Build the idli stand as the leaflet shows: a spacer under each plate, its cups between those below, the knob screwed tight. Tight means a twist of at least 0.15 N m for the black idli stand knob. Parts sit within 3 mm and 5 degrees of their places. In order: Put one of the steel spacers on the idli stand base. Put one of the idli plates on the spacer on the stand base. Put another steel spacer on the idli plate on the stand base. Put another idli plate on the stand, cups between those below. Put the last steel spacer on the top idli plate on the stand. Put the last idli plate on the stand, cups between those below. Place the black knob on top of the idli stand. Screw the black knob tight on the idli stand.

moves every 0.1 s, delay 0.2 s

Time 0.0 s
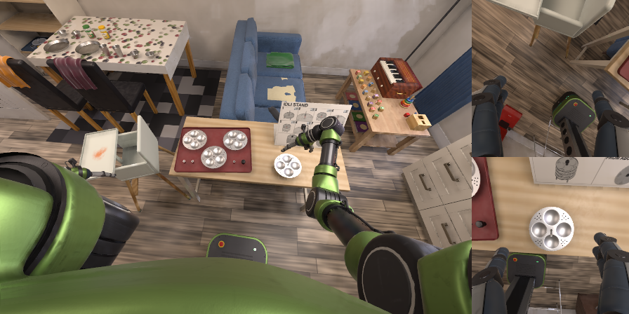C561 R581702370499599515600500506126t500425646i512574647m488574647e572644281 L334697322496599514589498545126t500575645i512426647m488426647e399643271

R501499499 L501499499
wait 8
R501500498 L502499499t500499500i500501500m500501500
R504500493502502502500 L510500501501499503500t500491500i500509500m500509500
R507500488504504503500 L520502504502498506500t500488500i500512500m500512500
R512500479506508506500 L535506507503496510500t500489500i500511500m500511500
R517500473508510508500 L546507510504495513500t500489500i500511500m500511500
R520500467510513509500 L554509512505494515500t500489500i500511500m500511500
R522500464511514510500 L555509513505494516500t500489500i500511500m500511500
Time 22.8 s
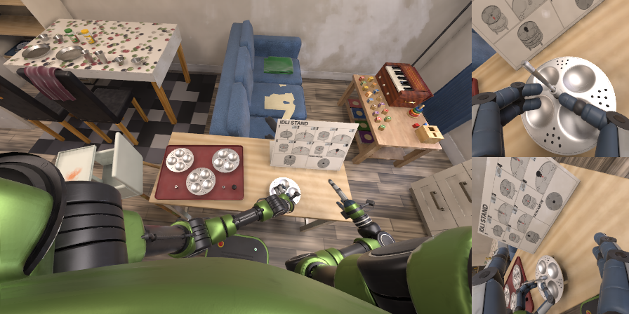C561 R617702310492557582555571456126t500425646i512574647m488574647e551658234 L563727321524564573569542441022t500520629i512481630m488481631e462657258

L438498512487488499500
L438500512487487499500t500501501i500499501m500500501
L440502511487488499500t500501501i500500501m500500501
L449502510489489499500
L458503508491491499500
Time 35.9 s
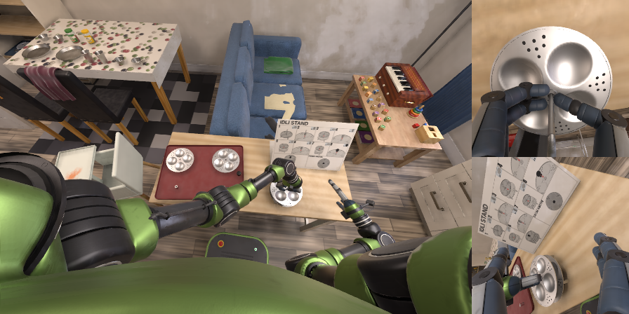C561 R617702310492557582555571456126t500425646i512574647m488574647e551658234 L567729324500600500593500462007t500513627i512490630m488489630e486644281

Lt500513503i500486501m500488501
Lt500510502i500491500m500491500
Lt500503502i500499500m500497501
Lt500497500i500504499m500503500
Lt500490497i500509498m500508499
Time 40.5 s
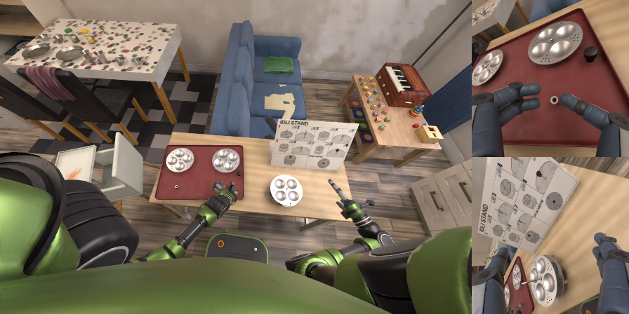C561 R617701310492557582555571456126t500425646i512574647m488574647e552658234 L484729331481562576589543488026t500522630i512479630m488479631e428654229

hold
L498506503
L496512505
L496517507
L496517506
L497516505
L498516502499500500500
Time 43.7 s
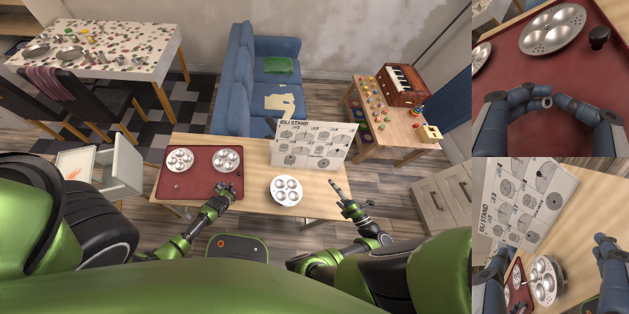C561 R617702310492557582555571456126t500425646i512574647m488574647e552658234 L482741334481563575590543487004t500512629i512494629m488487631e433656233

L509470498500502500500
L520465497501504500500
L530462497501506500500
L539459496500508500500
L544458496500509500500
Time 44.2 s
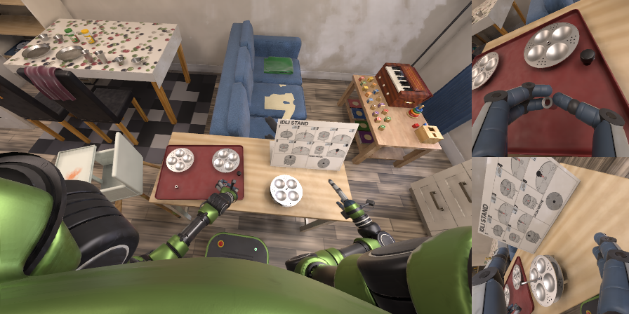C561 R617701310492557582555571456126t500425646i512574647m488574647e552658234 L485730334482563576589543485004t500512629i512494629m488487631e431655231

L547459495500509500500
L547463495500509500500
L541470495500508500500
L535478496500507500500
L528485496500506500500
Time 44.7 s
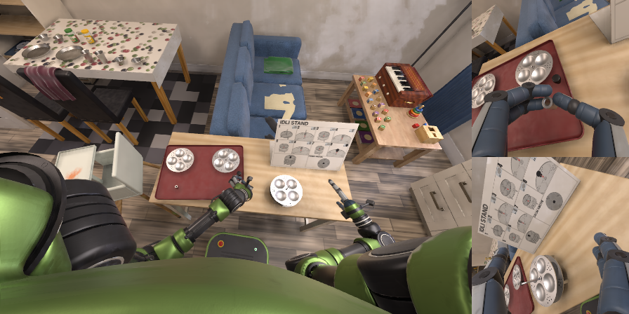C561 R617702310492557582555571456126t500425646i512574647m488574647e552658234 L507711332493563578586543473004t500512629i512494629m488487631e430656237

L526488497500505499500
L531488496500506499500
L538488496500508499500
L543490495500509500500
L543492496500509500500
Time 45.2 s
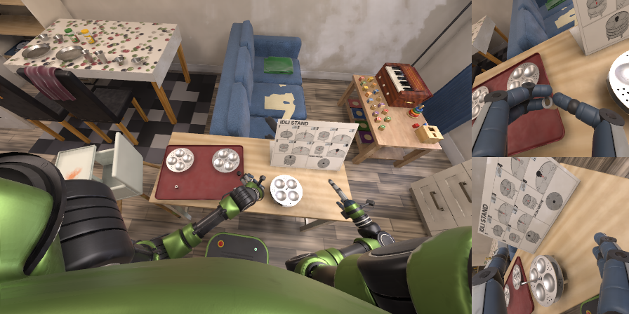C561 R617701310492557582555571456126t500425646i512574647m488574647e552658234 L521705330500562578584543466004t500512629i512494629m488487631e435657243

L536495496500507500500
L529497496500506500500
L528499496500506500500
L534498496500507499500
L544499495499509499500
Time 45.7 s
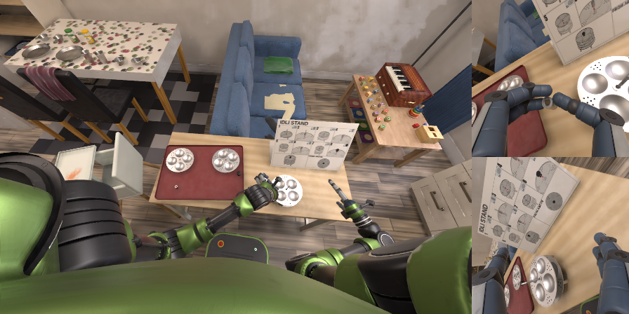C561 R617702310492557582555571456126t500425646i512574647m488574647e551658234 L537702329509562578579543457004t500512629i512494629m488487631e443658249

L553498494499511499500
L555497494500511500500
L550497494500510500500
L538499495500508500500
L526502496500506500500
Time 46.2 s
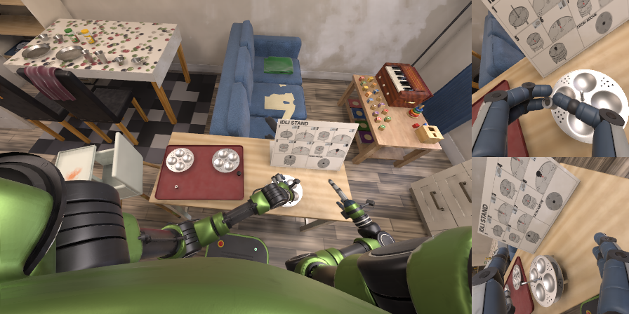C561 R617702310492557582555571456126t500425646i512574647m488574647e551658234 L559702327520562576572543446004t500512629i512494629m488487631e456658256

L514506497
L506509498
L501507499
L500503499500501499500
hold
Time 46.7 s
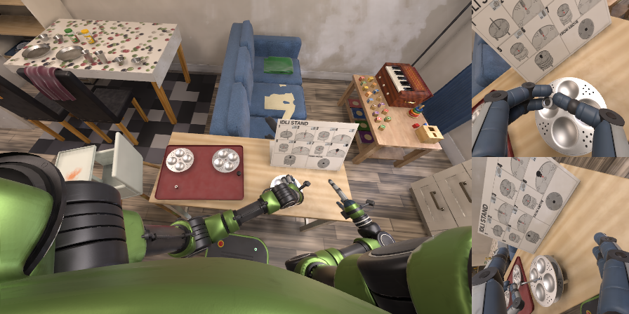C561 R617702310492557582555571456126t500425646i512574647m488574647e551658234 L568704326524562574568543441004t500512629i512494629m488487631e464656259

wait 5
L498499499
hold
hold
hold
L499502500
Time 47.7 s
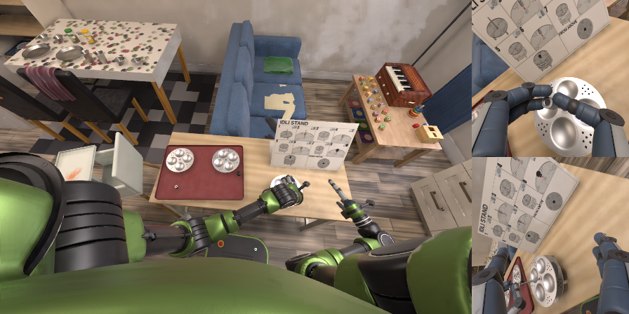C561 R617702310492557582555571456126t500425646i512574647m488574647e551658234 L568705326525562574568543441004t500512629i512494629m488487631e464656259

L500506500500500501500
L500508500
L500509499
L499511499
L499515499
L498523499
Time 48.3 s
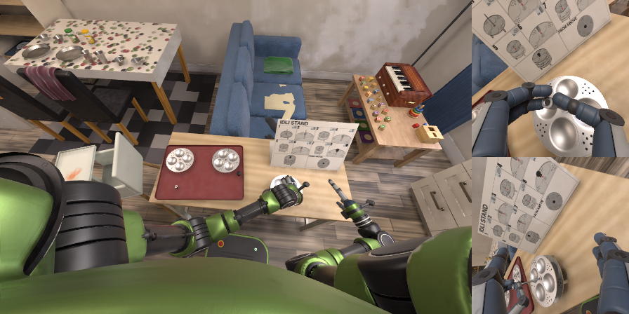C561 R617702310492557582555571456126t500425646i512574647m488574647e551658234 L569707326525563574568543441004t500512629i512494629m488487631e465656259

L498530499
L498531499
L499527499
L499520499
L499514499t500499499
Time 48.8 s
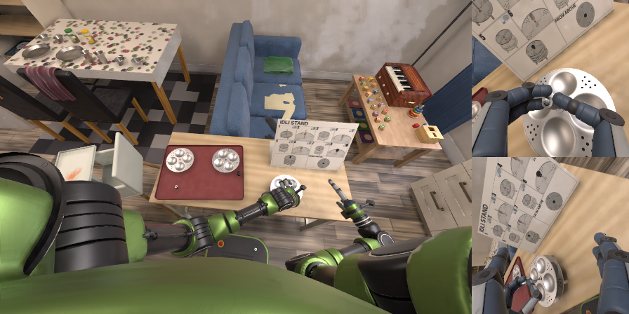C561 R617702310492557582555571456126t500425646i512574647m488574647e551658234 L569716326525562574568544441004t500512629i512494629m488487631e466656260

L499508499t500499500m500501499
Lt500501500i500499500m500499500
Lt500502500i500498500m500498500
Lt500504500i500496500m500497500
Lt500505500i500495500m500496500
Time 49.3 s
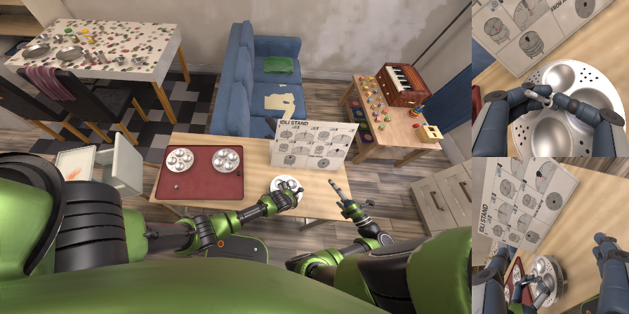C561 R617702310492557582555571456126t500425646i512574647m488574647e551658234 L569724326525563574568543441005t500512629i512494629m488486631e468655261

Lt500509500i500486501m500490500
Lt500508500m500494500
Li500490501
hold
hold
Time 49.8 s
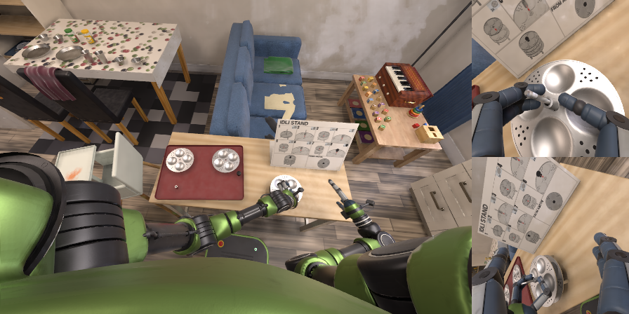C561 R617702310492557582555571456126t500425646i512574647m488574647e551658234 L569724326525563574568543441024t500521629i512482630m488478631e468655261

hold
L496493493
L491486488499499499500t500496500i500504500m500505499
L481480487497497499500t500495500
L471478493494495499500t500498500i500502500m500502499
L460483508490491499500t500498499i500501500m500502500
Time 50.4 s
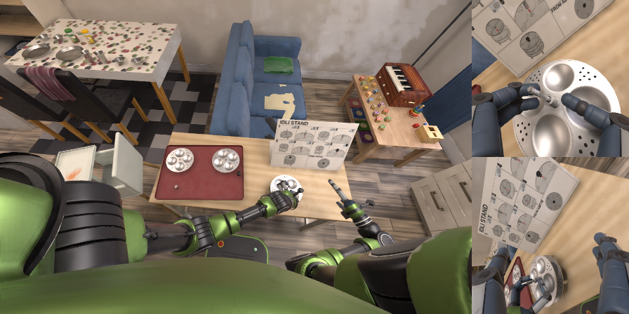C561 R617702310492557582555571456126t500425646i512574647m488574647e551658234 L567722324525563574568543441028t500523629i512478630m488478631e466656259

L453490523487487498500t500499500i500502500
L450495533484485498500t500498499i500501500m500501500
L450497535484485498500t500497499i500502499m500502499
L454497532486486498500t500501500i500499500m500500501
L459499527488488499500t500499500i500501500m500501500
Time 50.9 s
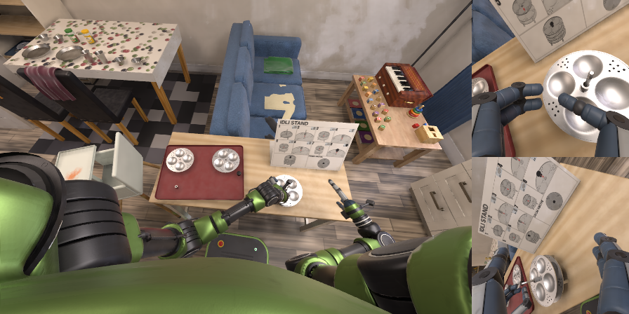C561 R617702310492557582555571456126t500425646i512574647m488574647e552658234 L551717329516573566577532445020t500519629i512482630m488482630e455658257

L468500521490490499500t500501501i500500501m500500501
L474500517492492499500t500500501
L474501517492492499500
L470503521491491499500
L463506526489489499500
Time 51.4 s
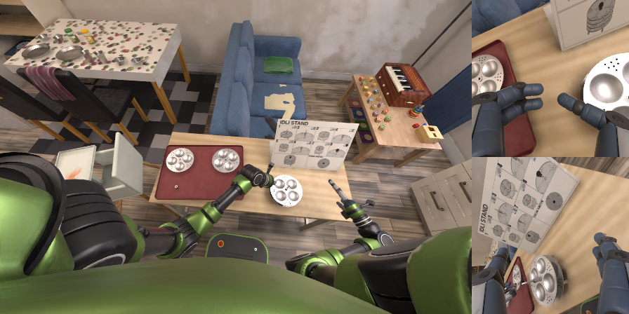C561 R617702310492557582555571456126t500425646i512574647m488574647e552658234 L534717340508584553587520454019t500518629i512482630m488483631e453658258

L459510529487488499500
L461511526488488499500
L468511521490490499500
L474510517492492499500
L476511516493493499500
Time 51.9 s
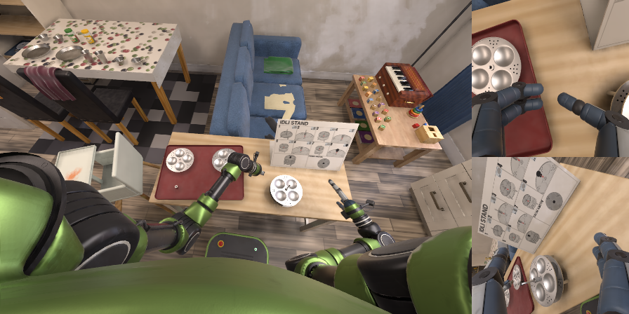C561 R617702310492557582555571456126t500425646i512574647m488574647e551658234 L519720351503592539593512466019t500518629i512482631m488483631e454657263

L471512520491491499500
L463514525489489499500
L455514531486487499500
L450513534485486498500
L451510534485486498500
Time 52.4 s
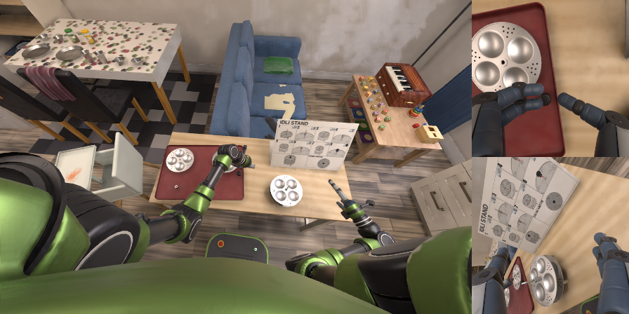C561 R617702310492557582555571456126t500425646i512574647m488574647e551658234 L506726360500597526597506478019t500518629i512482631m488483631e455656271

L455508531486487498500
L465505524489490499500
L474503516492492499500
L486501508
hold
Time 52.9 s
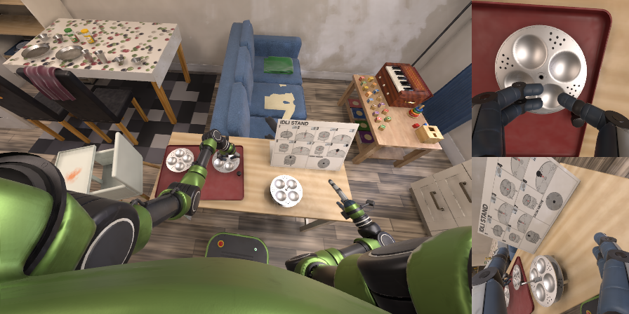C561 R617702310492557582555571456126t500425646i512574647m488574647e552658233 L486731373500600504600500497019t500518629i512482631m488483631e453649290

L498499500
hold
hold
hold
hold
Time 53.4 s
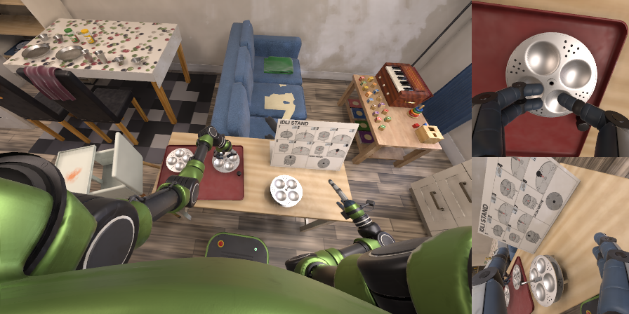C561 R617702310492557582555571456126t500425646i512574647m488574647e551658234 L483731375501600500600499500019t500518629i512482631m488483631e452647294

hold
L501500499
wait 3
L499506499
L499513499500500501500
L499517499
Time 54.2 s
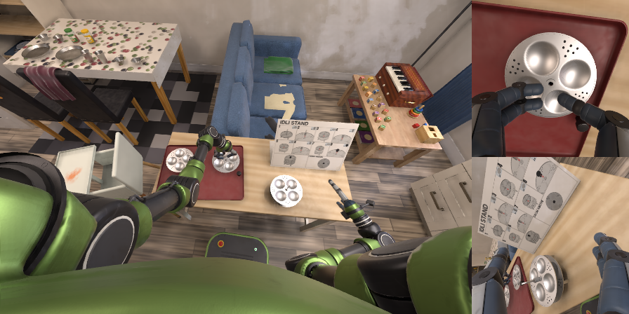C561 R617702310492557582555571456126t500425646i512574647m488574647e552658234 L483731375501600500600499500019t500518629i512482631m488483631e453647294

L500517500
L500515499
L500512499
L499509499
L499508499
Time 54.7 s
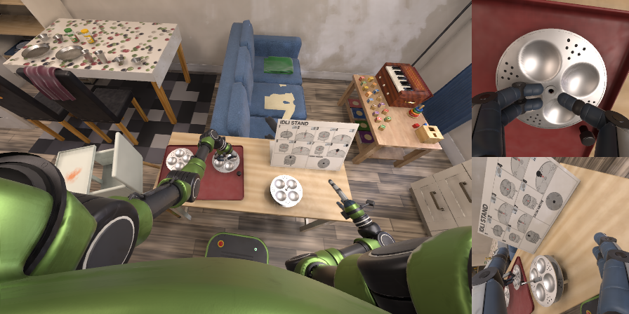C561 R617702310492557582555571456126t500425646i512574647m488574647e552658233 L483739375500600500600500500019t500518629i512482631m488483631e453645298

L499505499
hold
hold
Lt500497501i500504500m500505500
Lt500496501i500505500
Li500505500m500505500
